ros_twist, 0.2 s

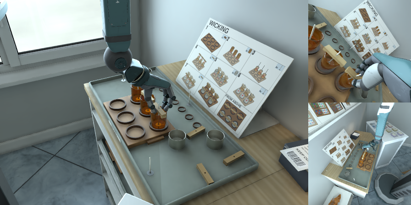R 535 96 102, 8 -10 -99, 94 33 4, 21, tips 14 28 125, 21 64 126, 4 64 125. Camera 426 -598 627, 11 81 -58, 99 -13 0

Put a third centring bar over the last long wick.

twist: {linear: {x: 0.000, y: 0.000, z: 0.000}, angular: {x: 0.00, y: 0.00, z: 0.00}}
gripper: {position: 0.021}
thumb: {thumb_x: 0.000, thumb_y: 0.000, thumb_z: 0.000}
index: {index_x: 0.000, index_y: 0.006, index_z: 0.000}
middle: {middle_x: 0.000, middle_y: 0.000, middle_z: 0.000}
